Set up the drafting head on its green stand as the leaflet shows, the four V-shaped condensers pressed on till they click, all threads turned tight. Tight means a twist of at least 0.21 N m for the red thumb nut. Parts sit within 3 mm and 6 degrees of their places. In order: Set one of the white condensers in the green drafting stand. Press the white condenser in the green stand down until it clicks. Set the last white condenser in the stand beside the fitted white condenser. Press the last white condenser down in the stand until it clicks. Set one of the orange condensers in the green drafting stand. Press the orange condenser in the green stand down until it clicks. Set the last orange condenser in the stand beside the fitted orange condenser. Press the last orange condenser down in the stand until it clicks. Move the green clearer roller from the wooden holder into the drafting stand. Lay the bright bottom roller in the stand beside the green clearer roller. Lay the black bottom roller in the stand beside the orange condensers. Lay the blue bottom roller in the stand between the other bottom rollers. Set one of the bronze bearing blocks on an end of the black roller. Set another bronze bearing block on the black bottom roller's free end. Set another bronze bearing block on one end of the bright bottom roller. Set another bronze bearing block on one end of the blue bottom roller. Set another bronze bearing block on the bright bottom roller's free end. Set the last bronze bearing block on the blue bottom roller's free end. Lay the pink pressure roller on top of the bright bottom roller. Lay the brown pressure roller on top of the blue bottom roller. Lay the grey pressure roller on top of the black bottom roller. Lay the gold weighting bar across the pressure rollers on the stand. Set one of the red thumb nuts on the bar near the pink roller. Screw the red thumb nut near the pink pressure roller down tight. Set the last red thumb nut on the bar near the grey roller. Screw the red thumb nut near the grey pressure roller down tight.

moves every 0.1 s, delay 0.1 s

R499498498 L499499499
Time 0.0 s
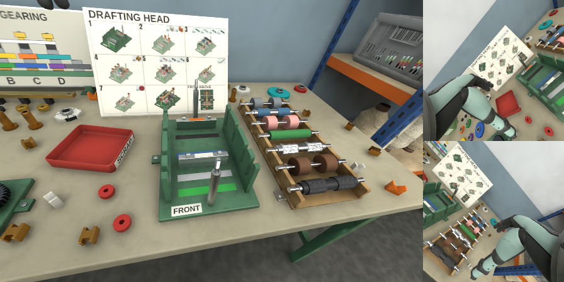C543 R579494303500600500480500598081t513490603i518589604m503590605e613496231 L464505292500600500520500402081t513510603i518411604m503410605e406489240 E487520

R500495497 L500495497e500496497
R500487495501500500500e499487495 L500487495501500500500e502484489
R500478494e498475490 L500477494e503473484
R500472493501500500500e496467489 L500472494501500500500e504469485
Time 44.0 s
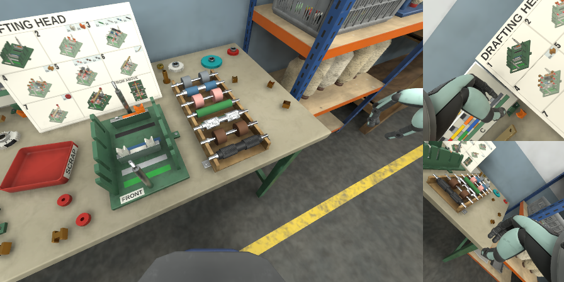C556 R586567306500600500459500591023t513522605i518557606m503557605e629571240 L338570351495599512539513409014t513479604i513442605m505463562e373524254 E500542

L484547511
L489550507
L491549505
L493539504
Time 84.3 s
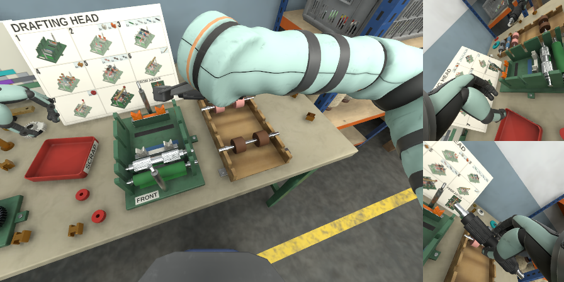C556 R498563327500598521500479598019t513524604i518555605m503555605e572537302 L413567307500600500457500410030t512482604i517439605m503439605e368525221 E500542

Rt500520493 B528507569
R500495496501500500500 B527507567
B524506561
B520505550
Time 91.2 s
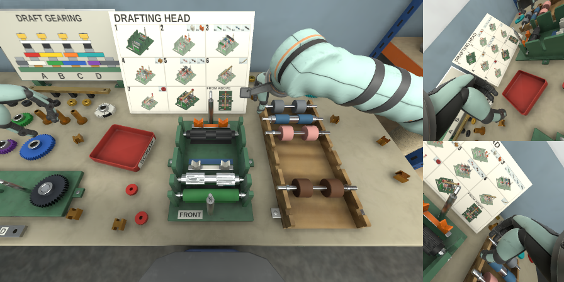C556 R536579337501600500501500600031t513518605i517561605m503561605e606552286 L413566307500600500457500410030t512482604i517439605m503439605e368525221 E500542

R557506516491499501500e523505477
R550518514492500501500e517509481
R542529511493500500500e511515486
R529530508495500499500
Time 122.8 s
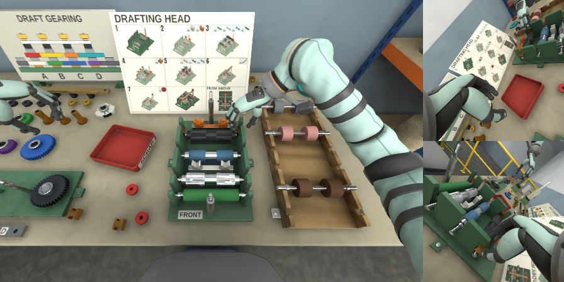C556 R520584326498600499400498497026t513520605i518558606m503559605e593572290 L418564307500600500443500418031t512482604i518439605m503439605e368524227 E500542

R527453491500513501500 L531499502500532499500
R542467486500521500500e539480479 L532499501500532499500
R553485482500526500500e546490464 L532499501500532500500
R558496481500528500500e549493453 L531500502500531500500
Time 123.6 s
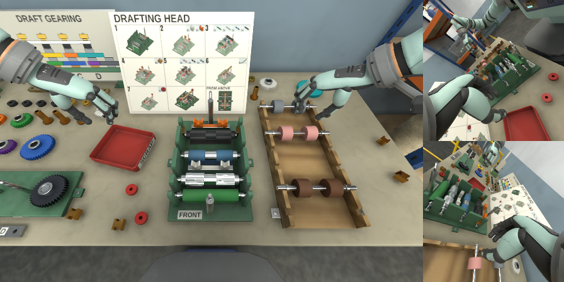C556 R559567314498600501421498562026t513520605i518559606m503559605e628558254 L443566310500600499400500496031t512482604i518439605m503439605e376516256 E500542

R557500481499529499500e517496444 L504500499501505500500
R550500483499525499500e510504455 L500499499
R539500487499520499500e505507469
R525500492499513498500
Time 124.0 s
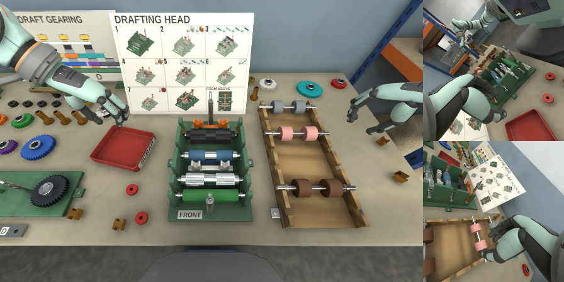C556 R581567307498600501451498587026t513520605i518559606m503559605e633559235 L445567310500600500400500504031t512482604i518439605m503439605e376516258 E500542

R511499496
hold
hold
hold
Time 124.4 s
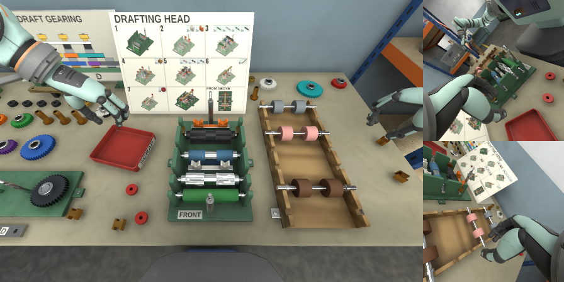C556 R586567306500600500458500591026t513520605i518559606m503559605e633559233 L445567310500600500400500504031t512482604i518439605m503439605e376516257 E500542

hold
B499500500
R500499499 B492500500
B479500500
B464501500
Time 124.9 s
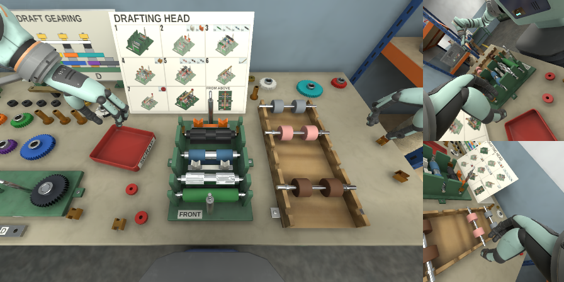C556 R586567305500600499458501591026t513520605i518559606m503559605e633559229 L445567309500600499400500504031t512482604i518439605m503439605e376516253 E500542

B453501500
B446501501
B443501501
B445501500
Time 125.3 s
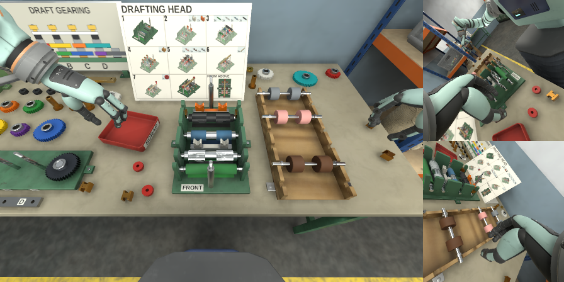C556 R586567305500600500458500591026t513520605i518559606m503559605e633559230 L445566310500600500400500504031t512482604i518439605m503439605e376516254 E500542

B453501500
B464501500
B476501500
hold
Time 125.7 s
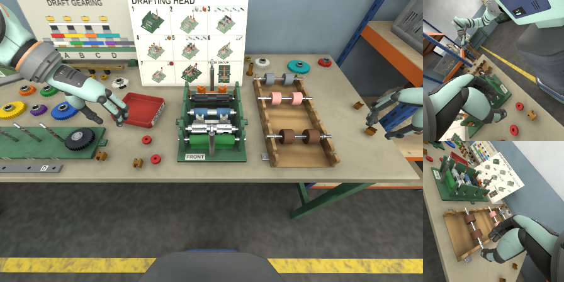C555 R586567307500600500458500591026t513520605i518559606m503559605e633559234 L445567311500600500400500504031t512482604i518439605m503439605e377516259 E500542

hold
hold
hold
hold
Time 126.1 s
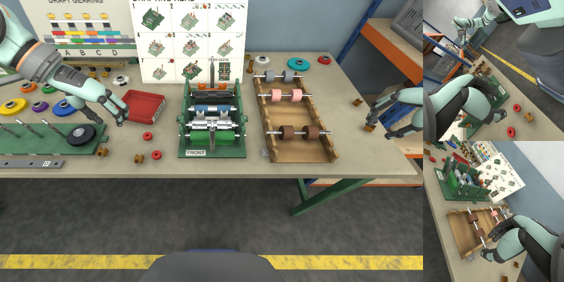C556 R586568306500600500458500591026t513520605i518559606m503559605e633559232 L445567310500600499400500504031t512482604i518439605m503439605e376516257 E500542

hold
hold
hold
hold
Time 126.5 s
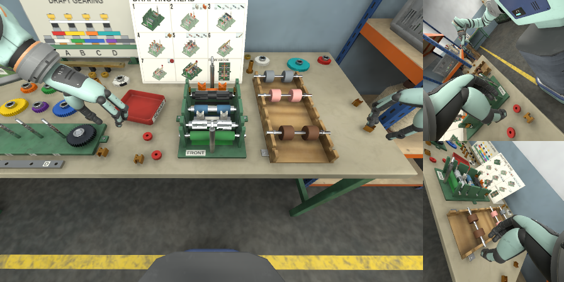C556 R586567306500600500458500591026t513520605i518559606m503559605e633559233 L445566310500600500400500504031t512482604i518439605m503439605e376516258 E500542

L499503500
L499510499
L499527500
L499543501
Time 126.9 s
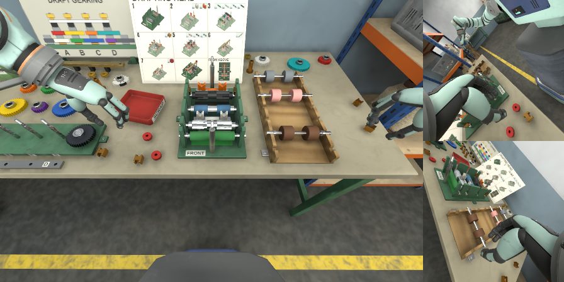C556 R586567306500600500458500591026t513520605i518559606m503559605e633559233 L445571310500600500400500504031t512482604i518439605m503439605e376518259 E500542

L499550502
L499548502e503514515
L498538500e503511512
L499525499501499500500e502508508
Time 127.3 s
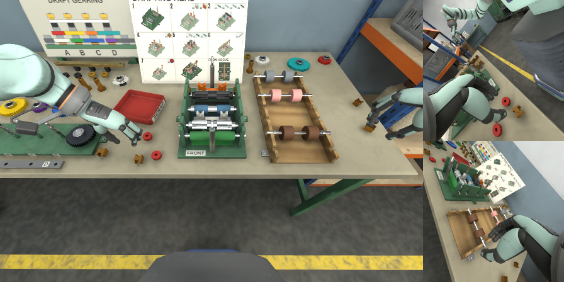C556 R586567306500600500458500591026t513520605i518559606m503559605e633559232 L445592311500600499400500504031t512482604i518439605m503439605e377524264 E500542

L500512499
hold
hold
hold
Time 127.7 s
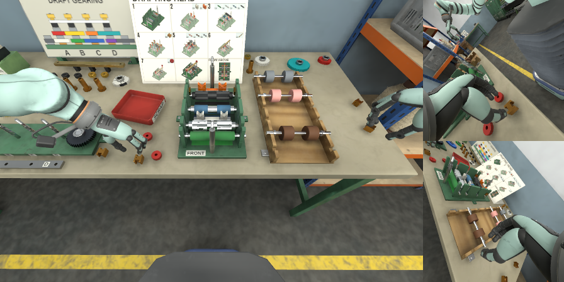C556 R586567306500600500458500591026t513520605i518559606m503559605e633559233 L445597312500600500400500503031t512482604i518439605m503439605e377525265 E500542

hold
L500511498
L500523498500501500500
L500525498
L500521498
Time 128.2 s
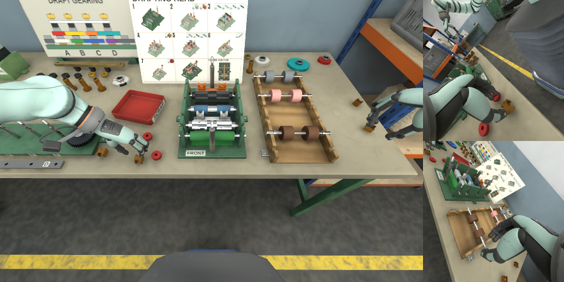C556 R586567306500600500458500591026t513520605i518559606m503559605e633559233 L445604311500600499400500504031t512482604i518439605m503439605e377528267 E500542

L499512499
L500503499
hold
hold
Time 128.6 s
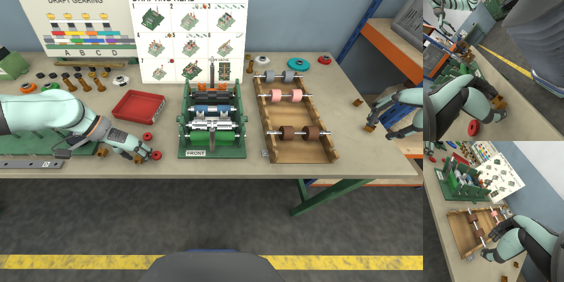C556 R586567306500600500458500591026t513520605i518559606m503559605e633559233 L445609311500600500400500504031t512482604i518439605m503439605e378530268 E500542

Lt500497500i500503500m500502500
Lt500495500i500505500m500504500
Li500505500m500504500
Lt500496500i500505500m500504500
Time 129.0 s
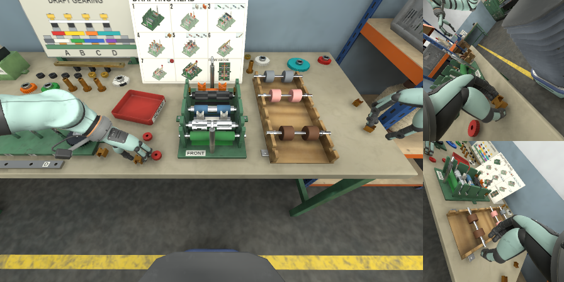C556 R586567306500600500458500591026t513520605i518559606m503559605e633559233 L445609311500600500400500504023t512479604i518443605m503442605e378530268 E500542

Lt500496500i500505500m500504500
Li500506500m500504500
Lt500501500i500501500m500505500
Lt501498499i500502499m501500500
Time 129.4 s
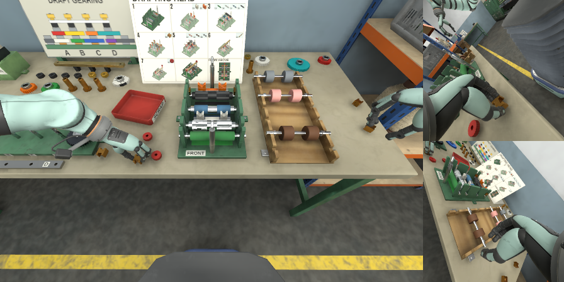C556 R586567306500600500458500591026t513520605i518559606m503559605e633559233 L445609311500600500400500504019t512478605i518447606m503446605e378530268 E500542

Lt501493498i500504498m500500499
Lt501488497i500507498m500501499
L500496499t501488497
L501485499i499507498m500503499
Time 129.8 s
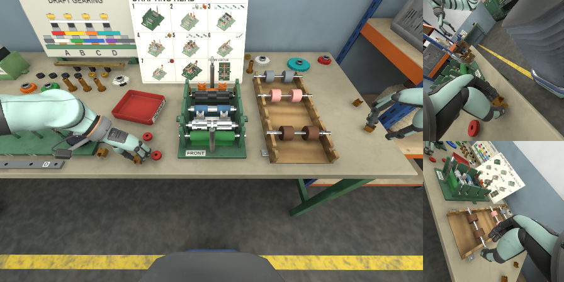C556 R586567306500600500458500591026t513520605i518559606m503559605e633559233 L445608311500600500400500504017t513476604i518447605m503445605e378530268 E500542

L502471500t501490498i499508498e501485495
L504456502
L508447505
L517448511500499500500
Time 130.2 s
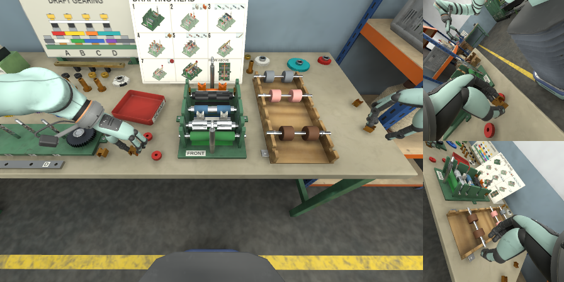C556 R586567306500600500458500591026t513520605i518559606m503559605e633559233 L447591313500600500400500504017t513476604i517447606m503446605e378523265 E500542

L526455518
L536470525
L543485531500499500500
L546495533501498500500
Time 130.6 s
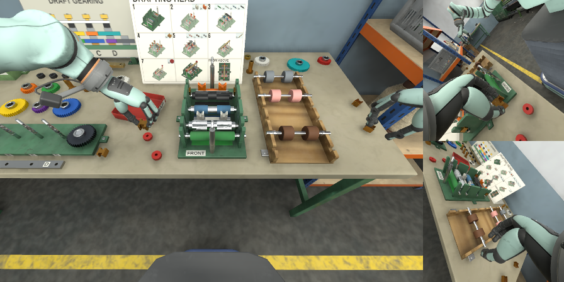C556 R586567306500600500458500591026t513520605i518559606m503559605e633559233 L462578324500600499400500502017t513476604i517447606m503446605e388519277 E500542

Re500499501 L545500531e536512538
L535505523e529515529
L523509515501499499500e521514520
L511505507e511508510
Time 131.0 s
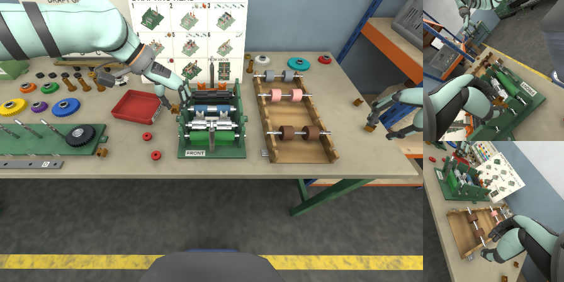C556 R586567306500600500458500591026t513520605i518559606m503559605e633559232 L477580334499600500400499501017t513476604i517447606m503446605e401523289 E500542

hold
L499499499
hold
hold
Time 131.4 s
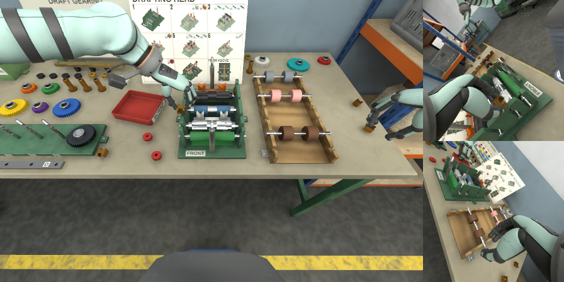C556 R586568306500600500458500591026t513520605i518559606m503559605e633559232 L479581335500600500400500501017t513476604i517447606m503446605e402524290 E500542

hold
L498499499
hold
hold
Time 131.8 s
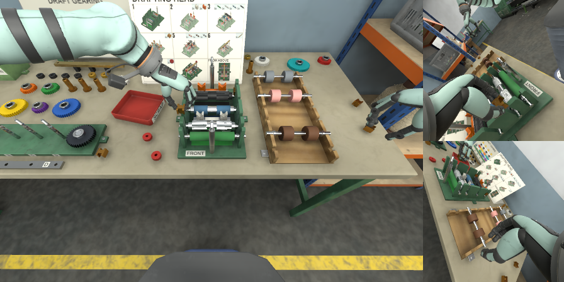C556 R586568306500600500458500591026t513520605i518559606m503559605e633559232 L478581335500600500400500501017t513476604i517447606m503446605e401524290 E500542

hold
L499501501498498500500
L499504502497497500500
L499505500498498499500e501510504
L499505499e499512503
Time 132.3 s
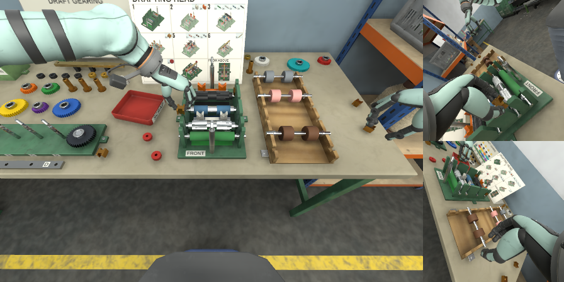C556 R586567306500600500458500591026t513520605i518559606m503559605e633559232 L478582336500600497400500498017t513476604i517447606m503446605e401526291 E500542

L499505499500500500500e500511503
L499506498e502506503
L499511498
L499514499500500501500
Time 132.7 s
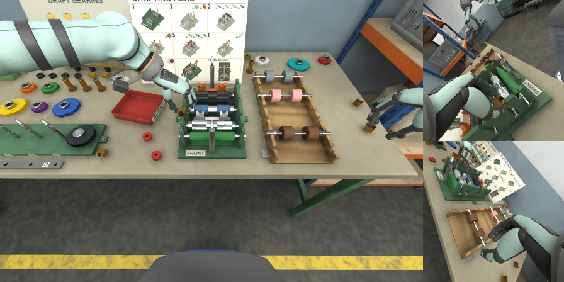C556 R586567306500600500458500591026t513520605i518559606m503559605e633559232 L478586336500600497400500498017t513476604i517447606m503446605e401528291 E500542

L498516499500500502500
L498515499
L498513499
L498509499
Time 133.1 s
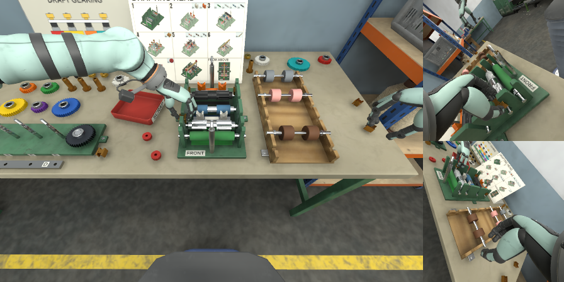C556 R586567306500600500458500591026t513520605i518559606m503559605e633559232 L478593336499600497400498498017t513476604i518447606m503446605e402532292 E500542

L499504499500500499500
L499502499500500498500
hold
hold
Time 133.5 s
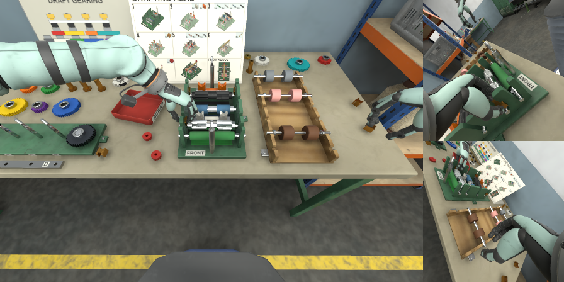C556 R586567306500600500458500591026t513520605i518559606m503559605e633559233 L478594336500600497400500498017t513476604i517447606m503446605e401533293 E500542

L498497499499501501500
L498494499499502501500
L498494499
L498496499
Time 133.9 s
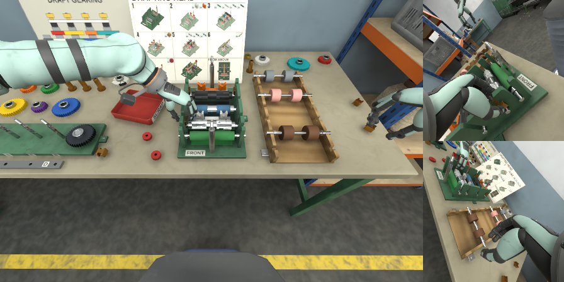C556 R586567306500600500458500591026t513520605i518559606m503559605e633559232 L478593335499600496400499499017t513476604i517447606m503446605e401532292 E500542

L498500498
L498503499t499491497i500509497
L498504499
L498503499
